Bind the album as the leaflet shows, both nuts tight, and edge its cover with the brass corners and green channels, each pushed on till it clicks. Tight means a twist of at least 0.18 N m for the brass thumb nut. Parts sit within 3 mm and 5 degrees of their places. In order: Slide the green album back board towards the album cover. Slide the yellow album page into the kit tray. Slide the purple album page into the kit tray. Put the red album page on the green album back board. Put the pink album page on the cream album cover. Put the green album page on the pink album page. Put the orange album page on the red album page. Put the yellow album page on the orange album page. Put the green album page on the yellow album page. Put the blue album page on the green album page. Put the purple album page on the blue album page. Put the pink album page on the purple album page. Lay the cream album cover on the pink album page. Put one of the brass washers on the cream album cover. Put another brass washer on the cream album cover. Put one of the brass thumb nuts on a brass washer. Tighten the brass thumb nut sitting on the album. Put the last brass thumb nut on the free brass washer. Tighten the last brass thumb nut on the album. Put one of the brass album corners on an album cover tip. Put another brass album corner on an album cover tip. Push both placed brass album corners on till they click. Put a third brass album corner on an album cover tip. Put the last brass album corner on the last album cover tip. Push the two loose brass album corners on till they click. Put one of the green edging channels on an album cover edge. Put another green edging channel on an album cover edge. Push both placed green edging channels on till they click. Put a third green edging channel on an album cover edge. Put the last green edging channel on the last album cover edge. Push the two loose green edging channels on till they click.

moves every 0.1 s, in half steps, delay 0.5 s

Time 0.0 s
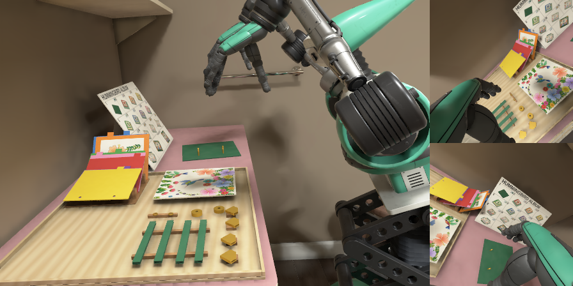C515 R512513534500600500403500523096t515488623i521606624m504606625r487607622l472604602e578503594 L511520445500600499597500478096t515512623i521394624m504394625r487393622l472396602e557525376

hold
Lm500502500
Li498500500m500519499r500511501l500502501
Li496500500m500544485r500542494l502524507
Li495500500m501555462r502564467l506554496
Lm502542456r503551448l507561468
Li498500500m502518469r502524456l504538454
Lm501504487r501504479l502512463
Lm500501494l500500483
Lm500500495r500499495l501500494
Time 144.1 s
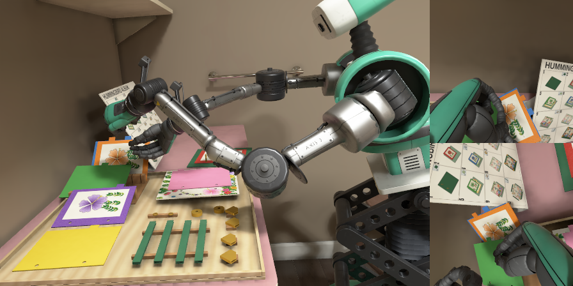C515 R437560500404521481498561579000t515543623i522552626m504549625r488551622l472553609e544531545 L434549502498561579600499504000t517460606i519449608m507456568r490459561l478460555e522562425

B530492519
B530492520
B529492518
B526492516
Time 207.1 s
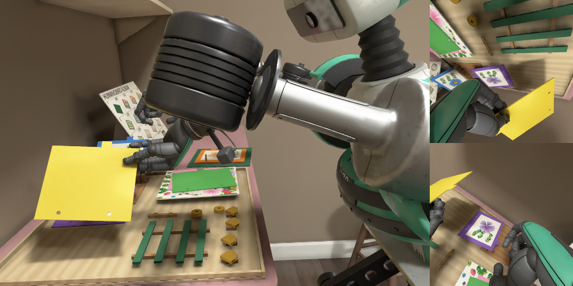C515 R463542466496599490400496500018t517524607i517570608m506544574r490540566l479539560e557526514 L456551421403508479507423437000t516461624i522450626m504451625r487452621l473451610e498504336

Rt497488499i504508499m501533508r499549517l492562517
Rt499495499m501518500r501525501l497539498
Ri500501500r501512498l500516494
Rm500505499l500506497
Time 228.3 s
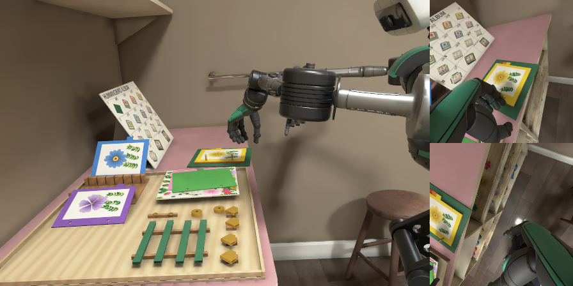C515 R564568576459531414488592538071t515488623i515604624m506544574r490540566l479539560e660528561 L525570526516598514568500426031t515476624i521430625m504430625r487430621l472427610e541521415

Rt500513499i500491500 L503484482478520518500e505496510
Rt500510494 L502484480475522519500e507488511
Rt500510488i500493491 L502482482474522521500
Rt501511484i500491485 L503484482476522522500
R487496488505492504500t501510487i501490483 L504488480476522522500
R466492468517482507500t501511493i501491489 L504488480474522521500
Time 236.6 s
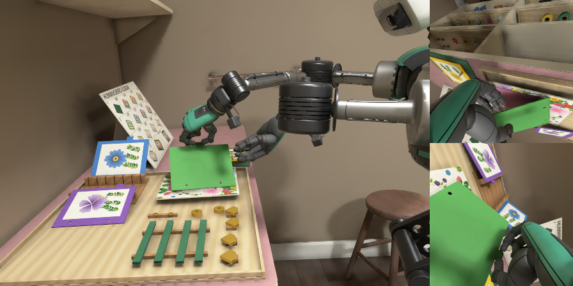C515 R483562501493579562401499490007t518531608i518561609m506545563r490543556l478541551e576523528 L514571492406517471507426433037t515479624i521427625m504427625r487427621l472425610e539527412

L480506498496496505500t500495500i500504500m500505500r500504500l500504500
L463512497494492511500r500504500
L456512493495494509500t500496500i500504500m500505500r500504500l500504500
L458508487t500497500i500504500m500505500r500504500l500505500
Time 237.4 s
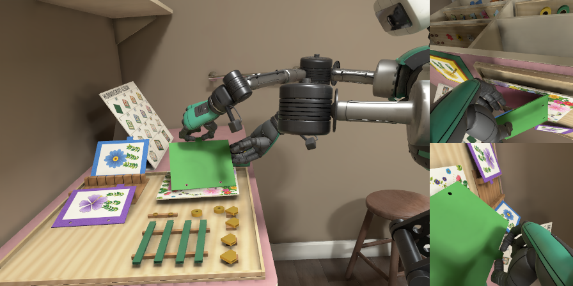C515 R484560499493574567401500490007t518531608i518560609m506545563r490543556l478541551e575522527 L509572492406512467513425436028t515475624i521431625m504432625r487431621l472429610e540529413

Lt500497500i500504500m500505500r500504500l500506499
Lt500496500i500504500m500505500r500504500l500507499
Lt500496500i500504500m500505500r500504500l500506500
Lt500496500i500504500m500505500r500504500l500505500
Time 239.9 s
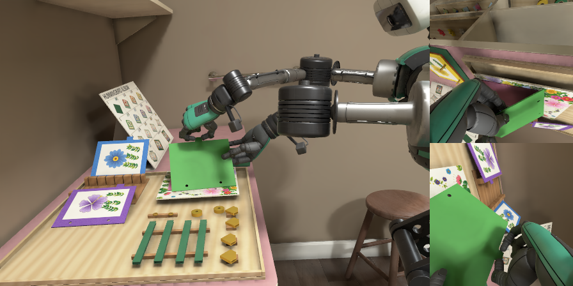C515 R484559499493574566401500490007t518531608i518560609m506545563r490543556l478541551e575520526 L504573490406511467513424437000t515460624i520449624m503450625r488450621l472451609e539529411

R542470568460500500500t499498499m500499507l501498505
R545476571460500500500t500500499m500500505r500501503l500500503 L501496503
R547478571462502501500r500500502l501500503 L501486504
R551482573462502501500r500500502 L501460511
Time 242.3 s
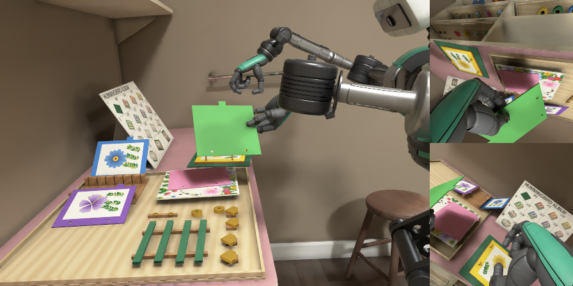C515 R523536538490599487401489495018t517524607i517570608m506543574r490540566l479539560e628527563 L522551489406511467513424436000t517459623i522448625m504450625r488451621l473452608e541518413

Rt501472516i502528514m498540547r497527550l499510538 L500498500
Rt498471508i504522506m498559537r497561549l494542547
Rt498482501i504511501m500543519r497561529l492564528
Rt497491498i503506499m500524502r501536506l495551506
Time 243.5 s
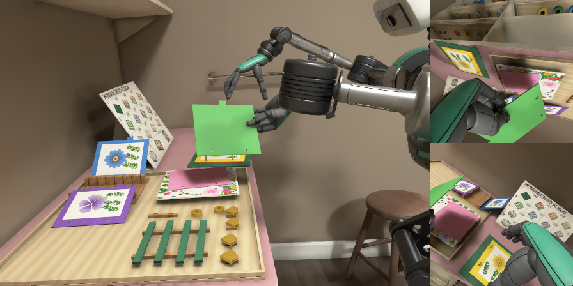C515 R523536539490599487401489495096t515487623i521605624m504606625r488606622l472603603e628527563 L522550489406511467513424436000t517459623i522448625m503451625r488451621l473452608e541518413

B525490496
B518493497
B509496498
hold
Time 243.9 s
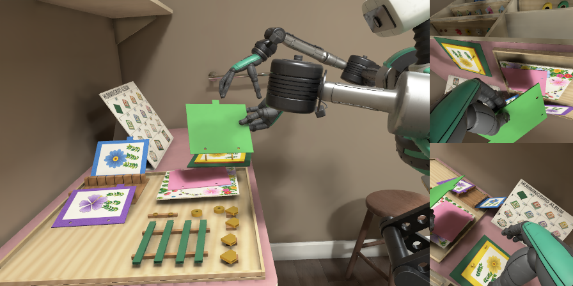C515 R517536545489599487401489496096t515487623i521605624m504606625r488607622l472605602e623527567 L516551496406511468513424436000t517459624i522448625m505450625r488451621l473452608e535518418

hold
hold
hold
R495490494496492501500t500501500i500499500m500498500r500499500l500499500 L504494499502514494500
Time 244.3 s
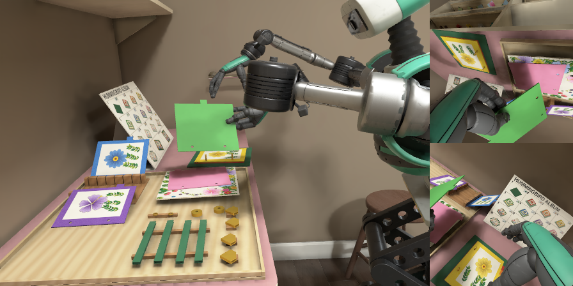C515 R510537553490599487401489497096t515487623i521605624m504606625r488607622l472605602e616527575 L508551504406512469512424436000t517459624i522448625m505450625r488451621l473452608e526518427

R498476487489486503500t500507501i500494501m500493500r500493500l500495503 L512486495506528489500
R498472480487484502500t500512501i500489501m500487500r500488500l500492504 L515484492509534486500
R497478482487484502500t500516501i500486500m500487500r500488500 L513486493509534486500
R495482484487482502500t500514500i500488500m500488500r500488500l501493503 L512488495509534486500
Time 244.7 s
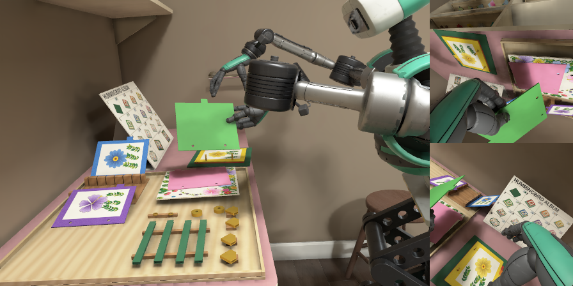C515 R511536553489599487401489497096t515487623i521605624m504606625r488607622l472605602e616527575 L509551504406511469512424436000t517459624i522448625m505450625r488451621l473452608e526518427

R495484484487482502500t500513500i500488500m500488500r500488500l501494503 L512490495507532485500
R495488484487484502500t500514500i500487500m500488500r500488500l500489503 L510492495507532485500
R497490484486484504500t500512500i500488500m500488500r500488500l500486502 L510492495508534488500
R497496482486482504500t500504500i500495500m500494500r500494500 L512494495508534488500
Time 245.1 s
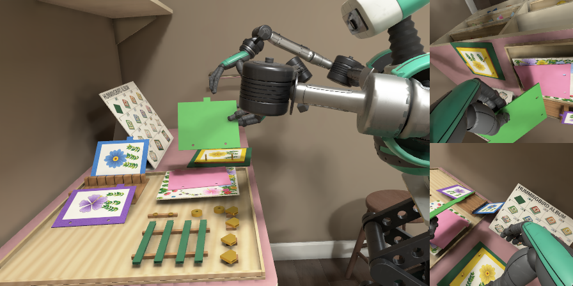C515 R510532549490597478402487487080t515499624i521594625m504594625r488595622l472597606e614527575 L511548503403521492490427432000t517459624i522448625m505450625r488451621l473452608e522518416

R495500484487482502500t500502500i500496500m500495500r500495500l500494499 L510496495507534485500
R495502484487484502500t500502500m500497500r500496500l500500499 L510500495507534485500e498518445
R495504484487484502500m500497500l500497500 L508502494509534486500t501465480m501516490
R497506484487482502500t501507499i500496499 L509504497509532486500
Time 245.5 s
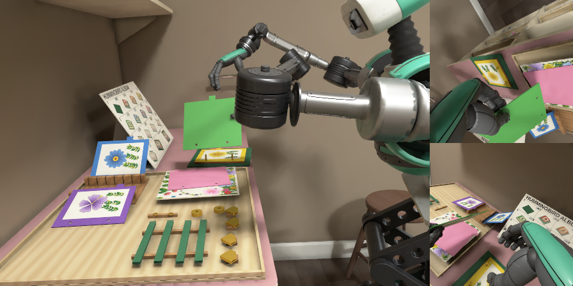C515 R509529545491594467404483476048t515516624i521578625m504580625r488581622l473584611e610527574 L513547504407531517466433434000t517459624i522448625m505450625r488451621l473452608e519521404

R497508484487482502500t500501500i500499500l500499500 L508506496507532485500
R495510482487484502500t500506500i500496500m500498500l500499500 L508506496506534487500
R495510482487484502500t500498500i500502500m500500501 L508508496508534488500
R495510482489482503500t500498500m500501500 L507510498509534486500
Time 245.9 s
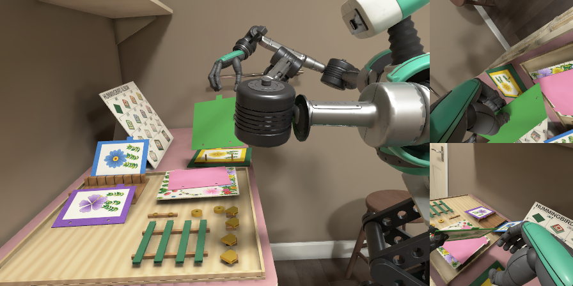C515 R508529541494590458409478466041t515519624i521574625m504575625r488575622l473579609e607529574 L516547503418539541443442442000t517459624i522448625m504450625r488451621l473452608e519526392

R497508484489484503500i500502500m500501500 L505510497507530485500
R497504491491490501500 L503506499505520491500
Lm502516489
hold
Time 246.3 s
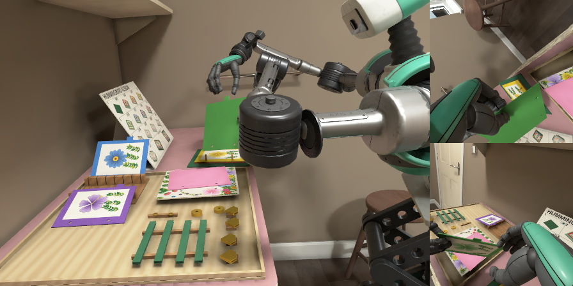C515 R507531537499586449414473457034t515523624i521571625m504573625r488574622l473577610e604532573 L518549503435544562425451455000t517459624i522448625m504451625r488451621l473452608e520532384

R502500501
hold
hold
R498500499
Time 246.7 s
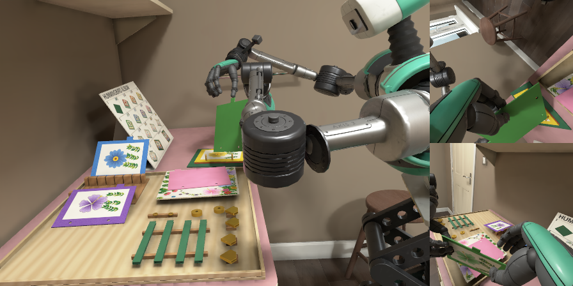C515 R507532535502583444418469452038t515520624i521573625m504574625r488574622l473576610e601534572 L520551504448546572416458466000t517459624i522448625m504451625r488451621l473452608e520537381

L499500497
hold
hold
L500498500
hold
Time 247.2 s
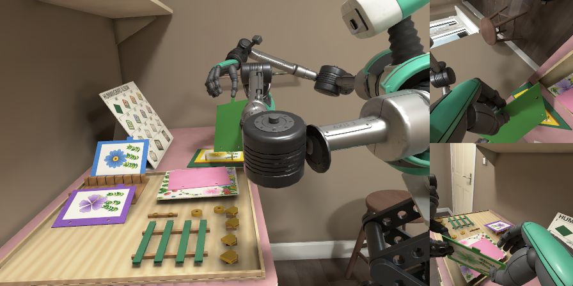C515 R507532535502583444418469452038t515520624i521573625m504574625r488574622l473576610e601534572 L520551504448546572416458466000t517459624i522448625m504451625r488451621l473452608e520536382

R498512485502500501500t500504500i500496500m500495500r500495500l500497500
R496536459503500503500e511506504
R497550449503500503500i500496500m500495500r500495500l500497500
R499550456t500503500i500496500m500495500r500495500l500496500
R501538471t500503500i500496500m500495500r500495500l500496500
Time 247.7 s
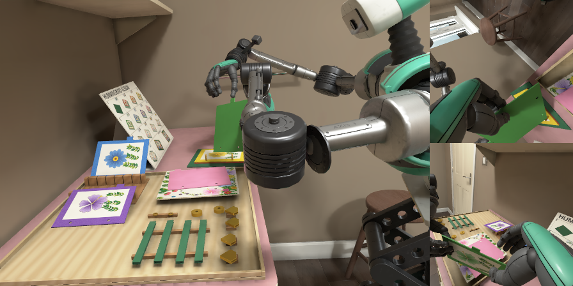C515 R506533535502583444418469452038t515520624i521573625m504574625r488574622l473576610e601534572 L519551503448546572416458466000t517459624i522448625m504451625r488451621l473452608e520537381

R502520488i500496500m500495500r500495500l500496500
Rt500503500i500496500m500495500r500495500l500495500
Rt500503500i500496500m500495500r500495500l500495500
Rt500503500i500496500m500495500r500495500l500494500
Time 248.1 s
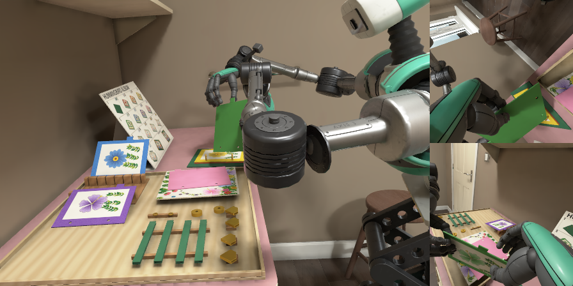C515 R506541526501584446418469451029t515524624i521569625m504568625r488568622l472573610e603536572 L519551503448546572416458466000t517459624i522448625m504451625r488451621l473452608e520536381

Rt500504500i500496500m500495500r500495500l500494500
Rt500504500i500496500m500495500r500495500l500494500 Lt500465480m501517489
Rt500504500i500496500m500495500r500495500l500494500
Rt500504500i500496500m500495500r500494500l500494500
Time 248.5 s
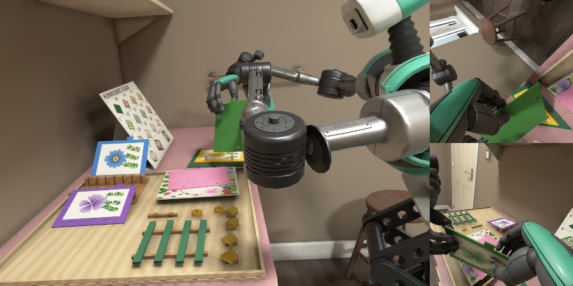C515 R506544525501584446418469451021t515527624i521564625m504562625r488562622l472567610e604537572 L519551503448546572416458466000t517459624i522448625m504451625r488451621l473452608e520537381

Rt499504500i500495500m500495500l500494500
Rt499504500i500495500
Rt500504500i500495500
Rt500504500i500496500
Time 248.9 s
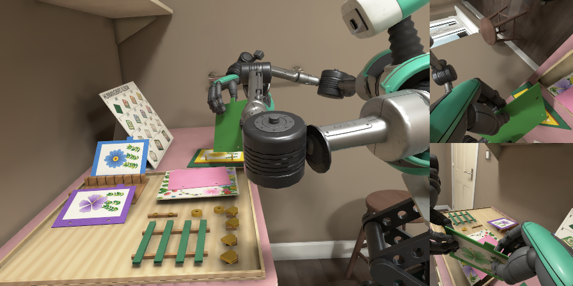C515 R506544525501584446418469451010t516532624i521559625m504555626r488555622l472559610e604537572 L519551503448546572416458466000t517459624i522448625m505451625r488451621l473452608e520537381

Rt501506498i500497498m500497498r500497500l501497500
Rt502521491i499490495m501493496r500496500l501496500
Rt505535481i498483490m501488493r501493497
Rt506538478i498481490m501488493r501493496 Lm501516489r500503498
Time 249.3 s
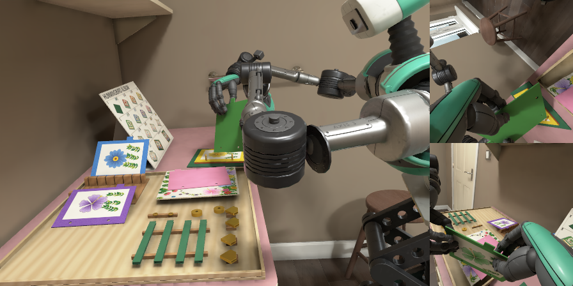C515 R506544525501584446418469451001t515536624i521553625m504551626r488551622l472553610e604537572 L519551503448546572416458466000t517459624i522448625m505451625r488451621l473452608e520537381

Ri498481490m501488493r501492496l501497499
Rt505537479r501494497
hold
Ri498480490r502494497
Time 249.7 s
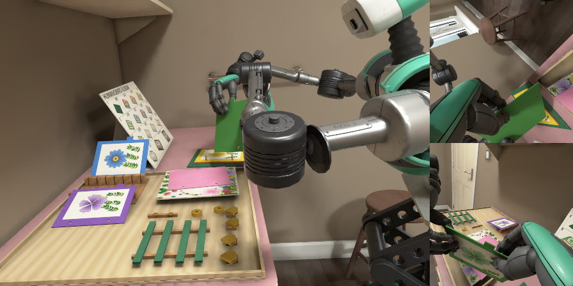C515 R506544525501584446418469451000t515539623i521550624m504550625r487550623l472550610e604537572 L519551503448546572416458466000t517459624i522448625m505451625r488452621l473452608e521537381

hold
hold
Lt499481492i498511495m501508495
Lt500501500i500501500m500501500r500501500
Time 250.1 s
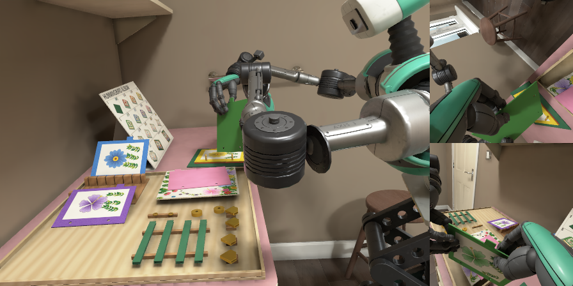C515 R506544525501584446419469451000t515539623i521550625m504550625r488549622l473549609e604537572 L519551503448546572416458466000t517459624i522448625m504452624r488454619l473452608e521537381

Li500499500m500499500r500499500l500499500
Lt500501500i501499500m501498500r500497500l500498500
Lt499500500i500498500m500497500r500496500l500497500
Lt499501500i500497500m500496500r500496500l500496500
Lt498508500i500490500m500488501r499488502l499488501
Lt497516499i500486500m500483501r499482502l498483501
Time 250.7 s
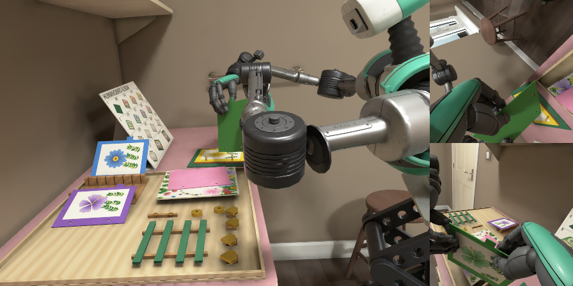C515 R506544525501584445418469451000t516540623i522551625m504549625r488548621l473548609e604537572 L519551503448546572416458466000t518462624i522446625m503451624r488454619l473452608e521537381

Lt497518499m500485501l499486501
Lt499508500m500491500r500489501l500491500
Lt500500501i499498500l501493500
Rt503536479i497478488m501489494r500497498
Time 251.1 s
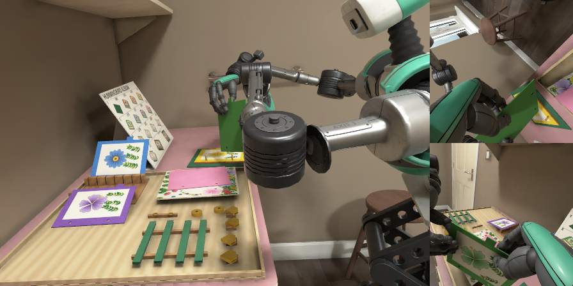C515 R506544525501584446418469451000t516540623i522551625m504549625r488548621l473548609e604537572 L519551503448546572416458466006t517465624i522442625m503446624r488448619l473446608e521537381

hold
Lr500499500
hold
hold
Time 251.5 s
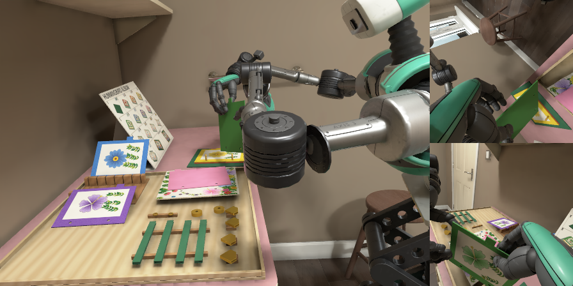C515 R506544525501584446418469451000t516540623i522551625m504549624r488547621l473547609e604537572 L519551503448546572416458466033t515479624i522431625m503431625r487431621l472431609e521536381

R501498503499504497500 L510492488
R501500511496508492500 L525480468
R503502518492514485500 L529474461501494496500
R502502526490520480500 L520476471502484488500e506482475
R502502532487524475500 L503484490500478481500e501482490
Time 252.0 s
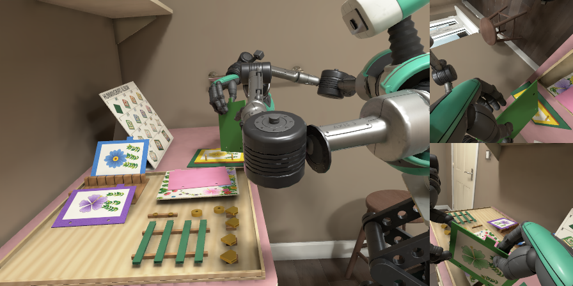C515 R506544525501584446418469451000t517540623i522551625m508549625r488547621l473547609e604537572 L519551503448546572416458466031t515476625i521430625m503430625r487430621l472428609e521537381

R502502534486526472500 L489494509501474477500
R502498532487526475500 L479498521501470475500
R505498531487524475500 L476498522501470475500
R504494533487524475500 L477494520503470476500
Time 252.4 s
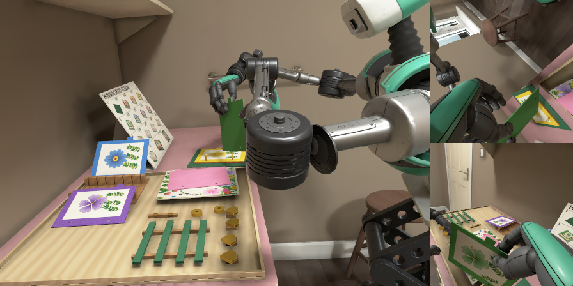C515 R506544527503581442413474459000t517540623i522551625m508549625r488547621l473547609e606537573 L523547497447546571416460463031t515476625i521430625m503430625r487429621l472428609e522534375

R504492533486524472500 L479494521503470476500
R503492530486524472500 L478492523503470476500
R503492530487526475500m497488493r501496498 L476492522503472476500
R504492533487526475500 L476490522503472476500
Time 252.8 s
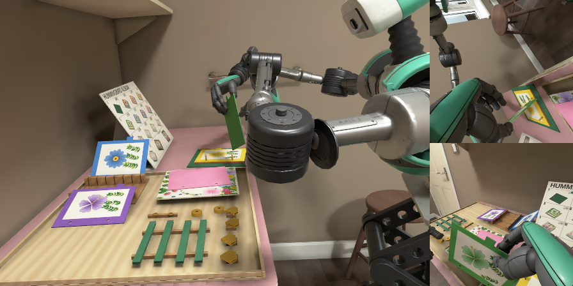C515 R506545533506575434404486476000t516540623i522551625m508549625r488547621l473547609e608536573 L521546498442554561419473448031t515476625i521430625m503430625r487429621l472428609e521533378

R506492533487524475500 L477490520501470475500
R505494531487524475500m499489494 L477490520501470475500
R505496531488524473500 L474490521503470476500
R505498531488524473500 L474490521503470478500
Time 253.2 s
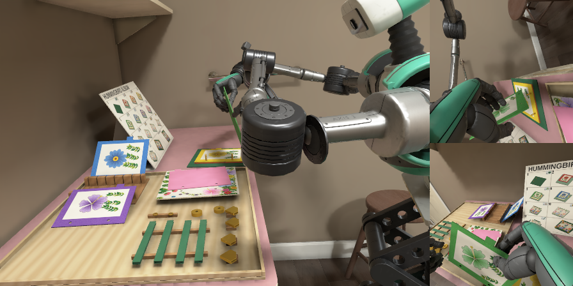C515 R507543541507565424400506497000t516540623i522551625m508549625r488547621l473547609e610534574 L516545503441566548431489429031t515476625i521430625m503430625r487429621l472428609e520532385

R505500531487524475500t502536479m497487492e506488502 L475492519503472478500
R505504531487524475500 L477494520503472476500e499486525
R507506532485526474500 L474494521503470476500
R507510532485526474500m500490494 L474496521501470475500
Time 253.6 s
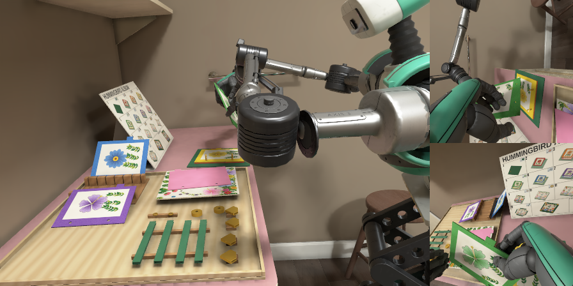C515 R508541548503556417404525513000t516540623i522551625m507549625r488547621l473547609e612533574 L510544507445576536447502415031t515476625i521430625m503430625r487429621l472428609e519530391

R505514531488524473500 L475502519501472475500
R505520531488524473500 L475504519503470478500
R506524529487524475500 L473506521503470478500
R507530532487524475500 L474510521503470476500
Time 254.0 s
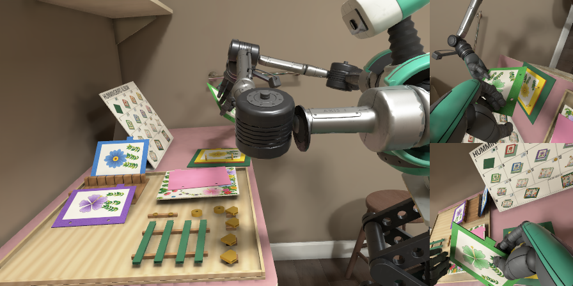C515 R509541554498547412415545526000t516540623i522551625m505549625r488547620l473547609e613531575 L505543512453585526468511406031t515476625i521430625m503430625r487429621l472428609e519527397

R507536532485524474500 L475514519503470476500
R506542529486524472500 L473520519503472476500
R506546529488524473500 L473524519501472475500
R506550529487524475500 L473528519501470475500
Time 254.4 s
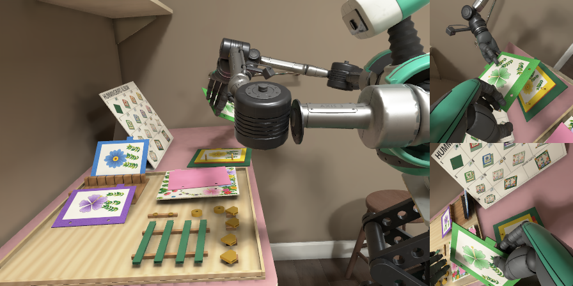C515 R510544560490539409429562534000t516540623i521551625m504549625r488547620l473547609e613531575 L501543515463591518489515402031t515476625i521430625m503430625r487429621l472428609e519527402

R507556530487526475500 L473532519503470478500
R507560530487526475500 L473536521503470478500
R507564530487524475500 L473540521503470476500
R505558525488522477500e492506498 L473544519501470475500
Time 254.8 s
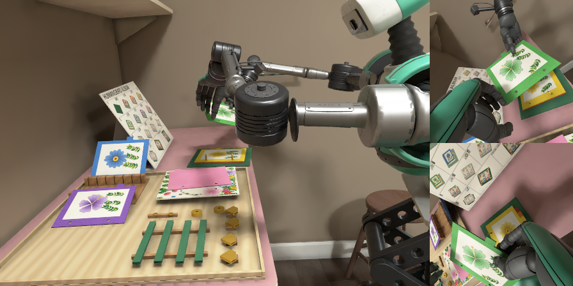C515 R511553567479531407452579538000t516540623i521551625m504549625r488547620l473547609e614533575 L495548520479597513517516403031t515476625i521430625m503430625r487429621l472428609e520528410

R505544518491516482500t501535480m501491495r501497499e490500499 L473548519501472475500
R503524511495510490500e492502500 L473550519503472478500
L474554517503470478500
Rm500489494r501496498 L479542512502476482500
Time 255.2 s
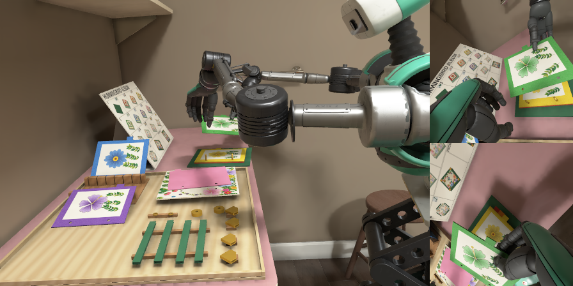C515 R512563573468527409472589536000t516540623i521551625m504549625r488547620l473547609e614535575 L491554524492599511538513408031t515476625i521430625m503430625r487429621l472428609e521530415

R500498500 L489520507
hold
Ri497477487m503493496
hold
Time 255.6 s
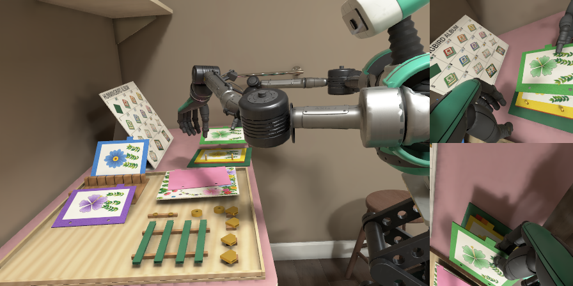C515 R512574578461525412489594532000t516540623i521551625m506549625r488547621l473547609e612536574 L485566528510599512560503420031t515476625i521430625m503430625r487429621l472428609e524534425

hold
R495504484506502500500m501490495r500497498 L500500500500498500500
R489510467513506500500
R488512458517508499500 L501498498
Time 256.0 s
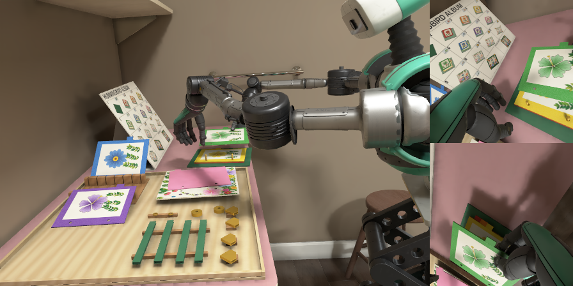C515 R512574578461525412488594532000t515540623i521551625m502549625r488547621l473547609e612536574 L483570530516598513566500425031t515476625i521430625m503430625r487429621l472428609e525535427

R489510461515508500500
R493506475508504500500
hold
hold
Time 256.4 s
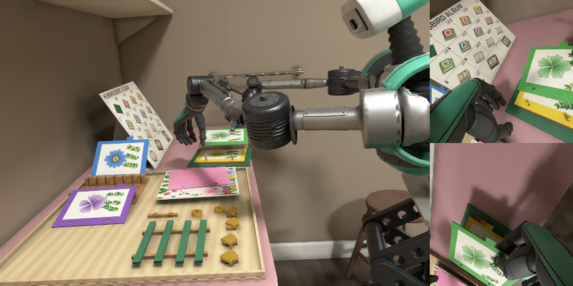C515 R511574577460527412489593534000t515540623i521551625m504549625r488547621l473547609e613536575 L483570530515598514567500426031t515476625i521430625m503430625r487429621l472428609e525535427

R500498500
hold
hold
hold
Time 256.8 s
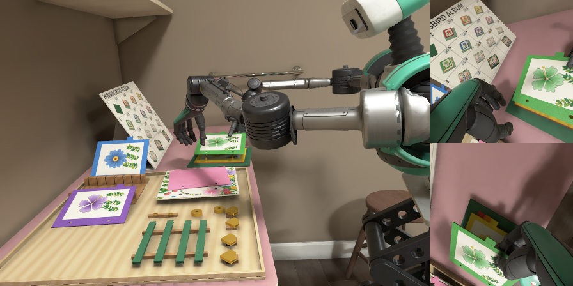C515 R509577569456535417491590543000t515540623i521551625m502549625r488547621l473547609e616535575 L483570530515598514567500426031t515476625i521430625m503430625r487429621l472428609e525535427

R500498500
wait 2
R500500500502502501500
R501502503
R501506503
R501508503t500535480m503490494
R500510500
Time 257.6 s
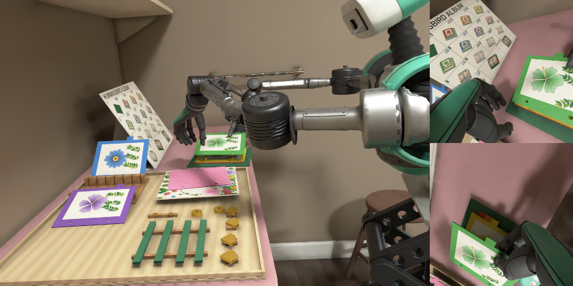C515 R509577569456535417491590543000t515540623i521551625m502549625r488547621l473547609e616535575 L483570530515598514567500426031t515476625i521430625m503430625r487429621l472428609e525535427

R501510498
hold
hold
hold
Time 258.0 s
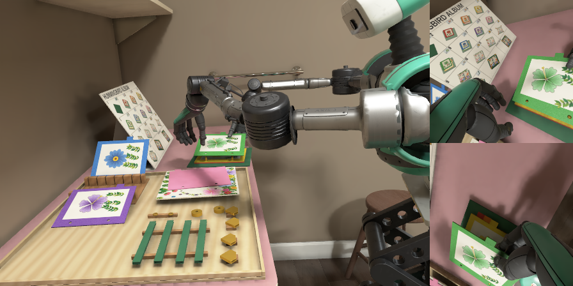C515 R509578570455536418491589544000t515540623i521551625m503549625r487547621l473547609e616536575 L483570530515598514567500426031t515476625i521430625m503430625r487429621l472428609e525535427

Rt499519492i498488495m500494497r501498499
Rt499500500i500499500m500499500r500499500
Rt500499500i501501500m500501500r500501500l500501500
Rt500499500i501501500m500502500r500502500l500502500
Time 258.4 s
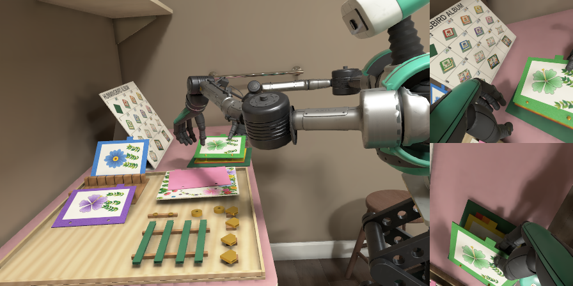C515 R509579570455536418491589544000t515540623i521551625m505549625r487547621l473547609e616536575 L483570530515598514567500426031t515476625i521430625m503430625r487429621l472428609e525535427

Rt500499499i500502499m500502499r500503500l500503500
Rt500498499i500502499m500503499r500504500l500504500
Rt499492500i500509500m500511500r500511500l499512501
R502500501i500509500m499511500r500509500
Rt500496501r500510501l499510500
